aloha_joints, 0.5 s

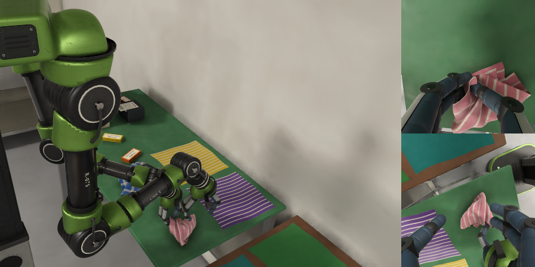R joints -8 -10 115 -15 -67 -153, 463 -189 186, 2 6 -100, -95 30 0, 65, tips 0 -42 146, 12 40 146, -12 40 147. L joints -44 4 77 -34 -56 -120, 436 -50 46, 0 0 -100, 100 5 0, 0, tips 0 7 144, 12 -3 146, -12 -4 146. Torso joints 842. Base. Camera -145 -892 1071, 54 66 -52, 80 -59 9
[-0.766, 0.064, 1.344, -0.597, -0.975, -2.095, 0.00, 0.000, 0.007, 0.144, 0.012, -0.003, 0.146, -0.012, -0.004, 0.146, -0.133, -0.175, 2.004, -0.255, -1.174, -2.664, 0.52, 0.000, -0.042, 0.146, 0.012, 0.040, 0.146, -0.012, 0.040, 0.147, 0.842, 0.000, 0.000, 0.000]

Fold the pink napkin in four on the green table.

[-0.690, 0.024, 1.654, -0.490, -1.159, -2.332, 0.00, 0.000, -0.020, 0.128, 0.012, 0.018, 0.134, -0.012, 0.018, 0.134, 0.038, -0.210, 2.046, -0.053, -1.113, -2.752, 0.55, 0.000, -0.044, 0.145, 0.012, 0.043, 0.146, -0.012, 0.043, 0.147, 0.842, 0.000, 0.000, 0.000]
